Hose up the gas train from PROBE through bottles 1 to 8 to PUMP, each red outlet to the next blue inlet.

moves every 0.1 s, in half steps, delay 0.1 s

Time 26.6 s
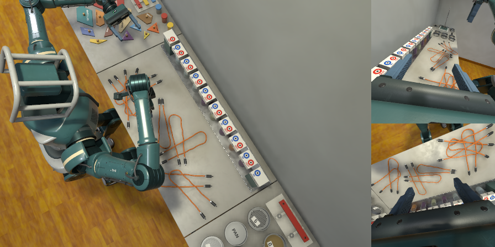C573 R472775348499600503468497595075e479729275 L446787446563521425423500436078e338770472

R544592445503528505460e505556431 L497516507499500498460
R547598442504528507460e502566429 L495516508497500499460
R548598441506532506466 L495518508497502499466
R551596437505542504500 L495520508
R551592437502554503500 L495520508499502498500
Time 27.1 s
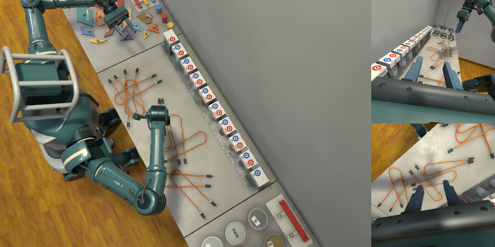C573 R483800333495600508497492600034e478748255 L445792447562519424423500437037e338771472

R550584440501564502500 L495520508499502498500
R546574444498570501500 L495520508497502499500
R540564450496574500500e480528470 L495518508497502499500
R536558455495574499500 L495520508499502498500
R534556459495574499500 L494520509498502497500
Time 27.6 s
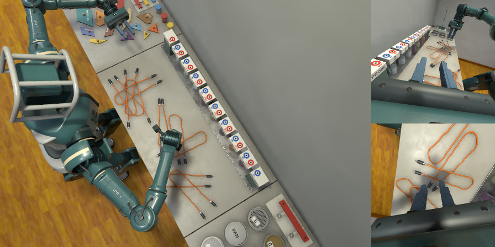C573 R496822317499600508566494575027e472760244 L444798450561517422421500438030e339772472

R533562462494574501500 L494522509
R530568465491568501500 L495526510497502499500
R526576470491560501500e509520506 L493528511497504499500
R520572479491546501500e514522512 L493526511499504498500
R510558489494526501500e514516512 L495520508499502498500
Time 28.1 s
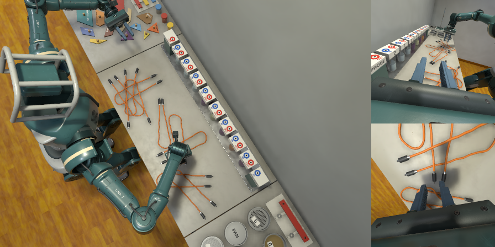C573 R503839310500600501595500532027e473766244 L442804452559514421420500440030e341774473

R505538497498512501500e510510508 L496514505497502499500
R502518499
hold
L500500500
hold
hold
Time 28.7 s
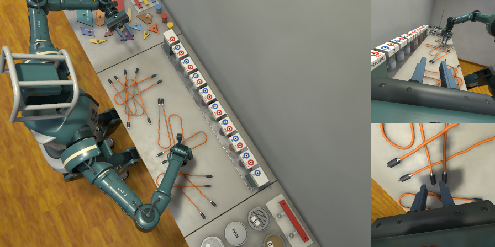C573 R504844309500600500596500526027e474767245 L441806453559513420419500441030e342774473

R497522502500502500493
R494542501500506500500
R497546502
R498540504e509516506
R498530501
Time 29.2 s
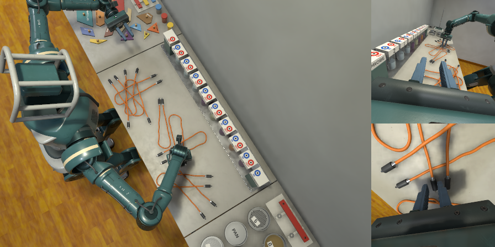C573 R503855310499600500597501524020e476770247 L441806453559513420419500441030e342774473

R500522500500502500500
R503514501
R503506501500500500479
R503506501
hold
R503506501
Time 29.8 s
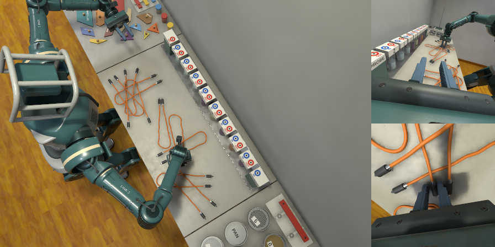C573 R503856310500600500597500523020e477771248 L441806453559513420419500441030e342774473

hold
R503506501500500500500
hold
R497506499
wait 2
R500486500
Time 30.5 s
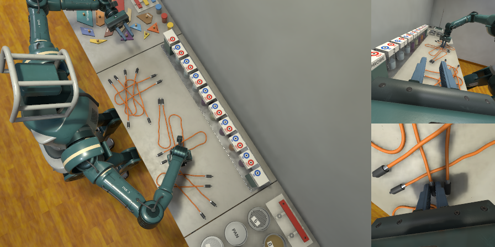C573 R504856310500600500597500523012e477771248 L441806453559513420419500441030e342774473

R504464502501500502500
R510434513505498501500
R508412521511498503500
R504396533519496505500
R500388547526494508500
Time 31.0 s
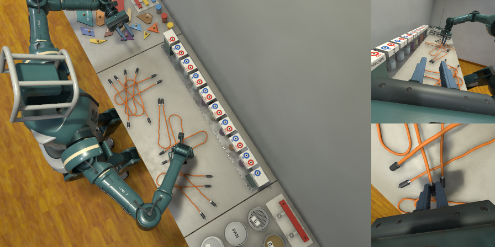C573 R505840313499600506597500524012e474768244 L441806453559513420419500441030e342774473

R495392557531494509500
R491398566537492511500e496480498
R483404573542492512500
R479408578544492515500
R474414581545492517500
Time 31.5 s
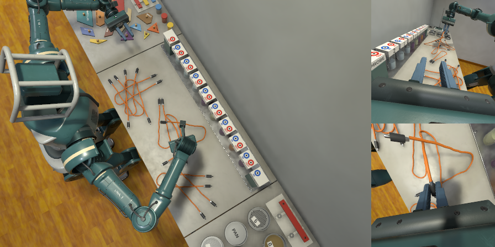C573 R502809333486589542595500532012e474763245 L441806453559513420419500441030e342774473

R469418584545492517500
R465420584544494515500
R462422584542496515500
R457424584540498516500e513488518
R453428584536500513500
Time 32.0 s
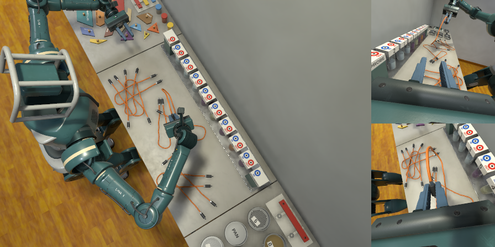C573 R493788354472566570593500537012e478761249 L441806453559513420419500441030e342774473

R449428582530504510500
R449426578524508509500
R447422571520512506500
R449418566514514503500
R452408557505514501500e506436536
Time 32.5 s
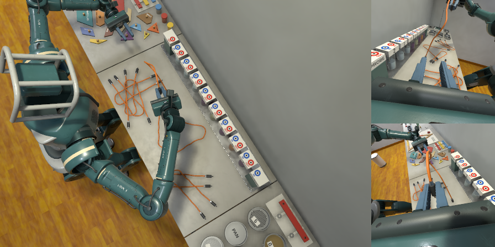C573 R478767375473545585595500531012e482755257 L441806453559513420419500441030e342774473

R461398547500514500500e496420540
R474394534497514499500e489422537
R482392525497512499500e484428535
R489396516497508499500
R493408511497504499500
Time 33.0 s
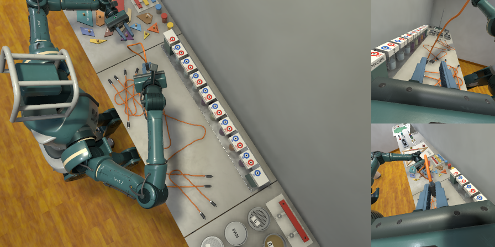C573 R470739386483546587598500519012e479734268 L441806453559513420419500441030e342774473

R497428507
R498452504
R498476501
hold
hold
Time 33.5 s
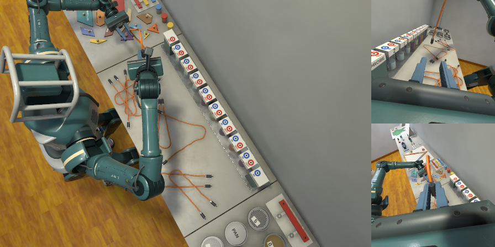C573 R469724387484547587598500518012e478730271 L441806453559513420419500441030e342774473

hold
hold
hold
hold
hold
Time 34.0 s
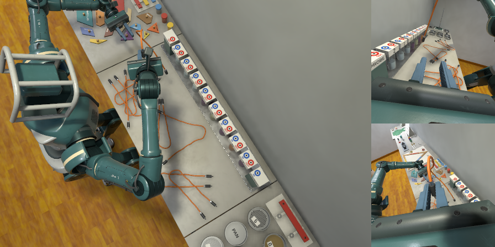C573 R469725387484547587598500518012e478730271 L441806453559513420419500441030e342774473

hold
hold
hold
hold
hold
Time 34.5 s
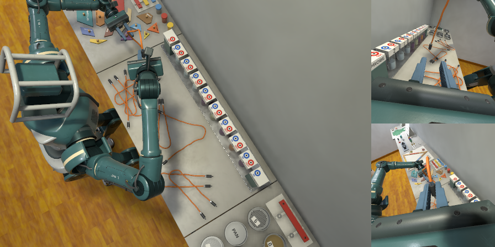C573 R469725387484547587598500518012e478730271 L441806453559513420419500441030e342774473

hold
hold
hold
hold
hold
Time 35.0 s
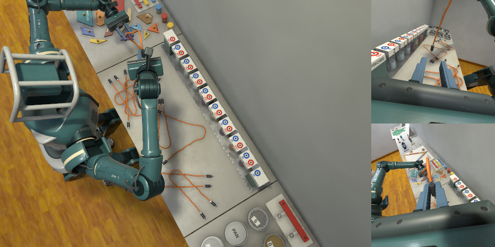C573 R469725387484547587598500518012e478730271 L441806453559513420419500441030e342774473

hold
hold
hold
hold
hold
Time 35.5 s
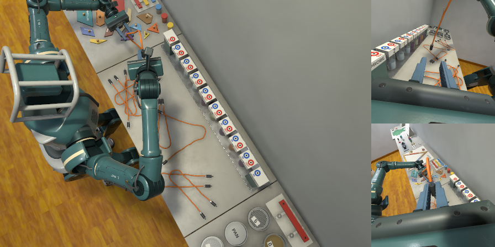C573 R469725387484547587598500518012e478730271 L441806453559513420419500441030e342774473

hold
hold
hold
hold
hold
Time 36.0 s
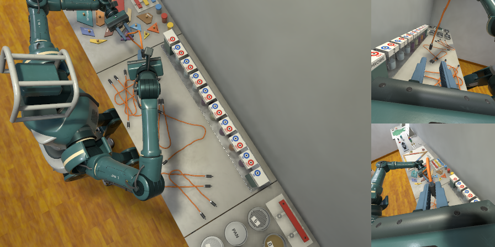C573 R469725387484547587598500518012e478730271 L441806453559513420419500441030e342774473

hold
hold
hold
hold
hold
